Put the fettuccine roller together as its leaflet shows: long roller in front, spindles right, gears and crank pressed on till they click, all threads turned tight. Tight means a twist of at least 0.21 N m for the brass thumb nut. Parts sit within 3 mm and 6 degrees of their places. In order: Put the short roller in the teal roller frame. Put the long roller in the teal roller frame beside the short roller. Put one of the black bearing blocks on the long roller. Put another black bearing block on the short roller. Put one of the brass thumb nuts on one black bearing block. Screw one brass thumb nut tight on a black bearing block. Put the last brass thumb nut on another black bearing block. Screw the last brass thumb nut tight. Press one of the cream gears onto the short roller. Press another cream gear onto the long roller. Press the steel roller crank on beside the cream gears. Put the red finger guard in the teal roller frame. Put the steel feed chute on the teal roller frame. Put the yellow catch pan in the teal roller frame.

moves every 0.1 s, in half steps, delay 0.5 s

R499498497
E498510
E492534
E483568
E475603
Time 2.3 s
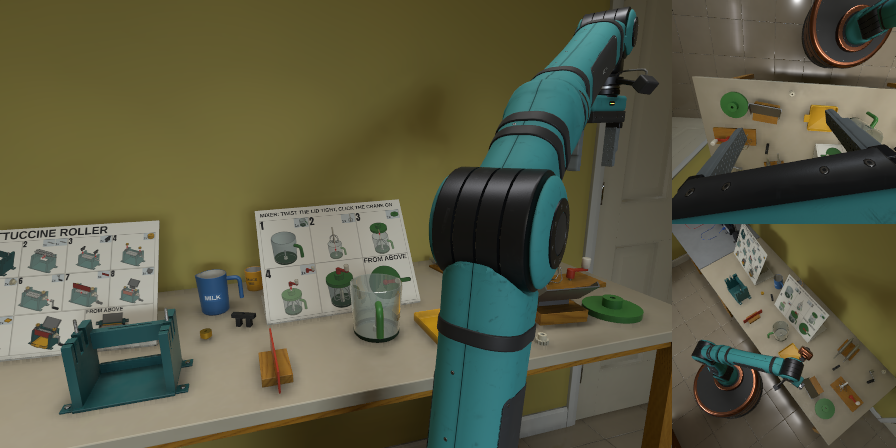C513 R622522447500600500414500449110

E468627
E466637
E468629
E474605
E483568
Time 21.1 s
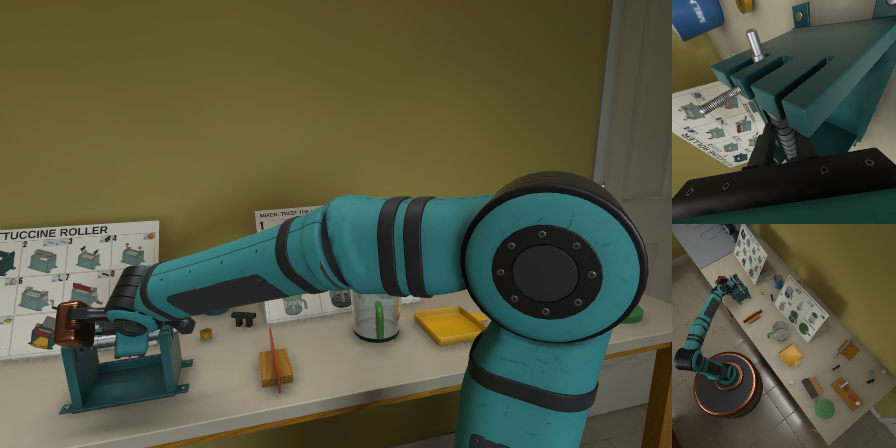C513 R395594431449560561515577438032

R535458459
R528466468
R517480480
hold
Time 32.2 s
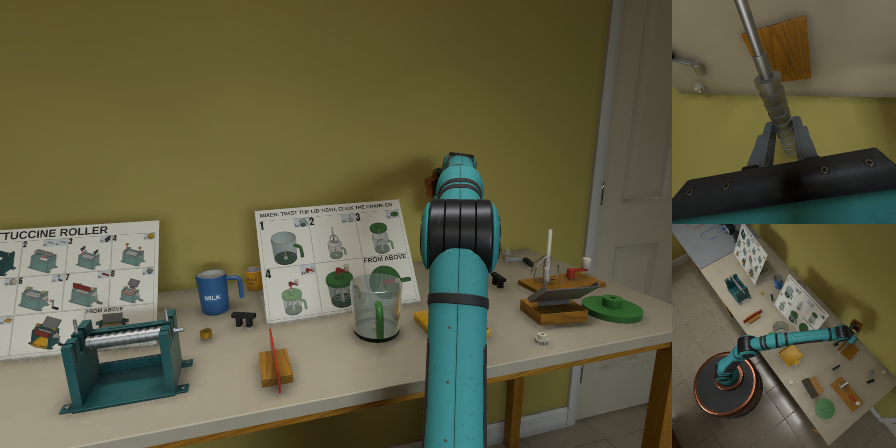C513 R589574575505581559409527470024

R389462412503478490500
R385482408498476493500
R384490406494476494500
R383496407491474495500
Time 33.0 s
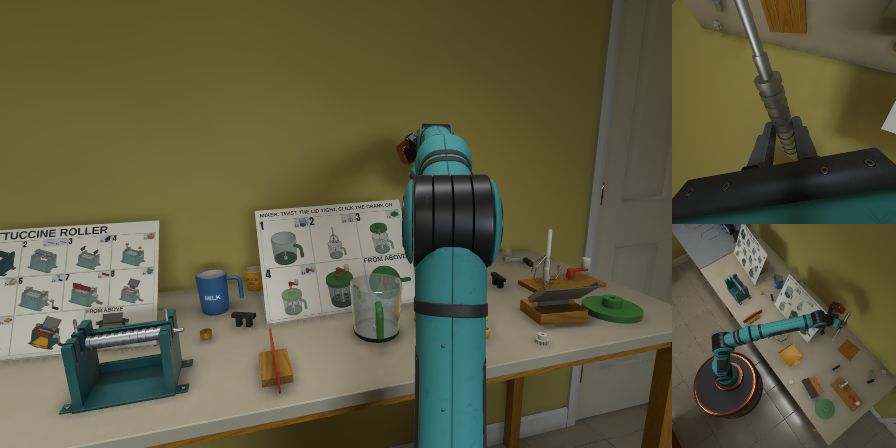C513 R566543558510560579420552470024

R383498406493474496500
R382498404492476497500
R383498403493476497500
R384498405491474495500
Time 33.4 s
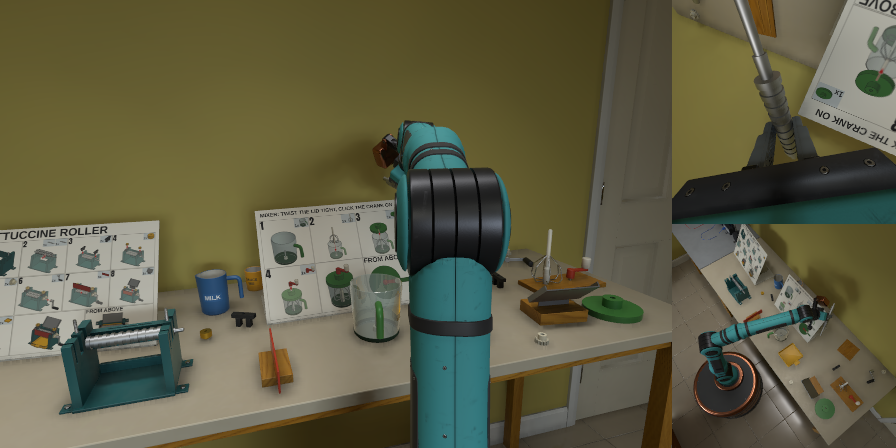C513 R545544541500564577429554455024

R384500405491474495500
R383498405493474496500
R381498405495474497500
R382496405496474498500
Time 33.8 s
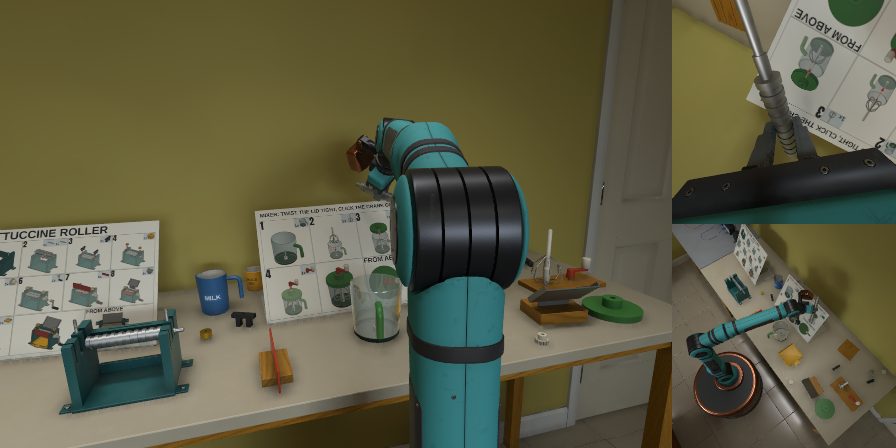C513 R528544527492567574436554445024

R384496404498474497500
R384498405499474498500
R383498403501474497500
R381498404502474499500
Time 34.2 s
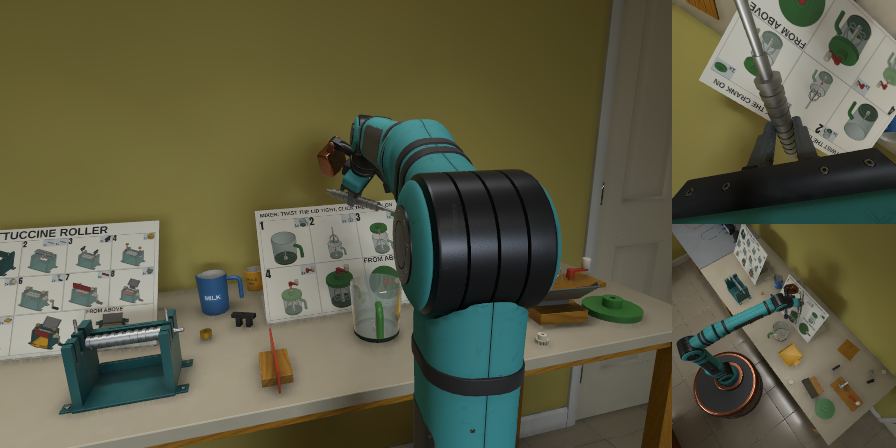C513 R506545510483571569448553433024

R383496405503472501500
R383496407503472501500
R384494406505472502500
R382496406504474500500
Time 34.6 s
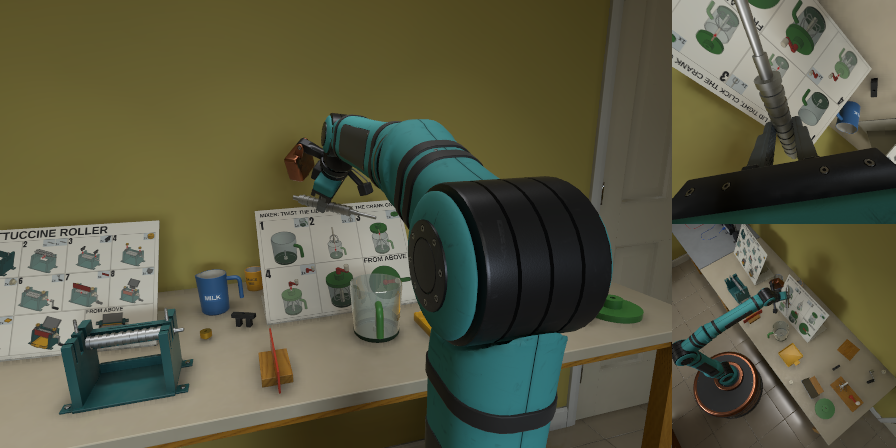C513 R489545497476572565458553426024

R383496405504474501500
R383496404504472501500
R383496405505472503500
R382496406505472503500
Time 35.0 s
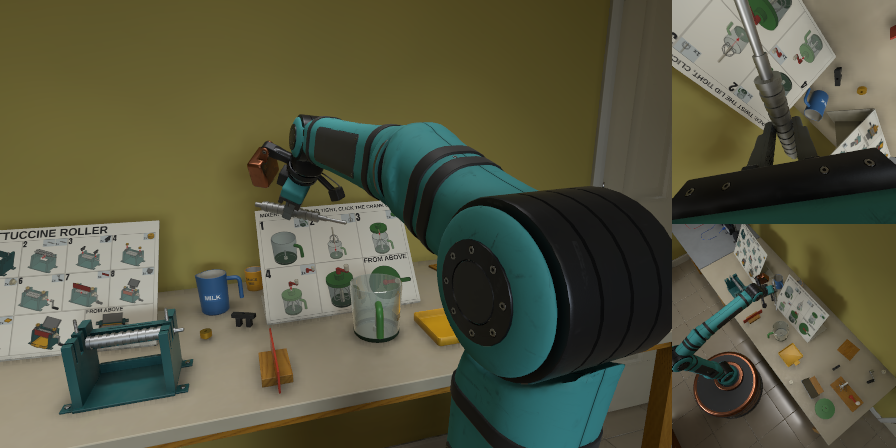C513 R467545479465571562471555421024

R383496406505474503500
R382496405504472501500
R384496405506472501500
R384496403506472502500
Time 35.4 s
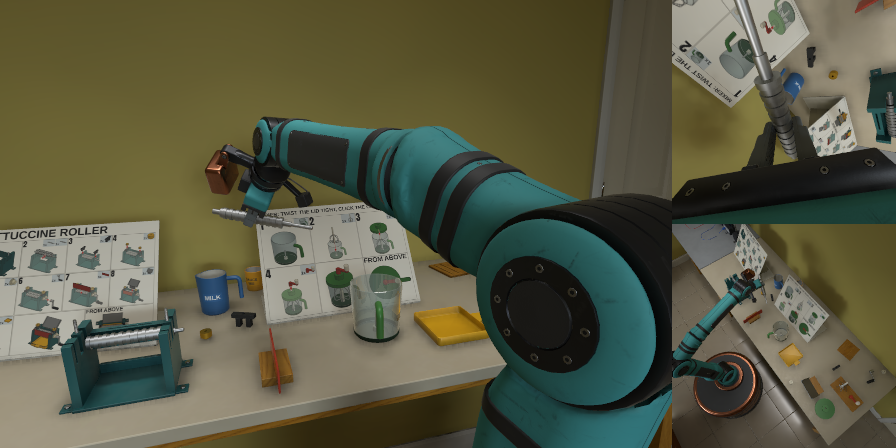C513 R447545464457569558484557420024

R384498405506474502500
R386506406506474500500
R393520412508478498500
R409544426510482497500
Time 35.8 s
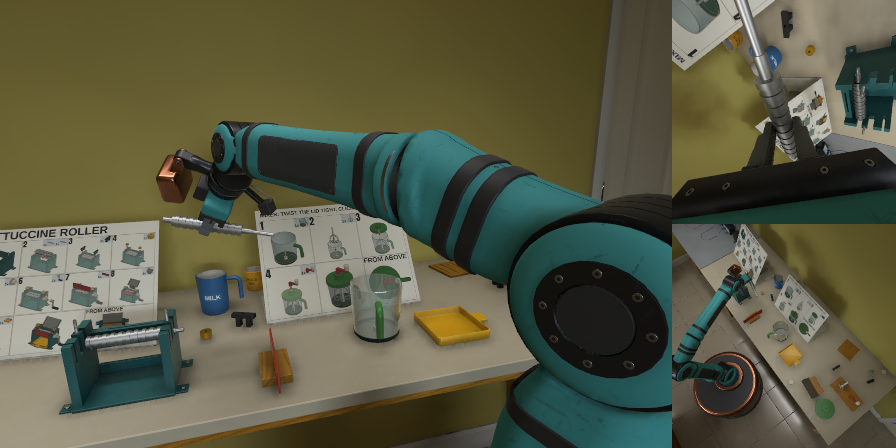C513 R430545451449567554494559420024

R428570442515488494500
R453598463517496490500
R473618479520502489500
R489622492520508490500
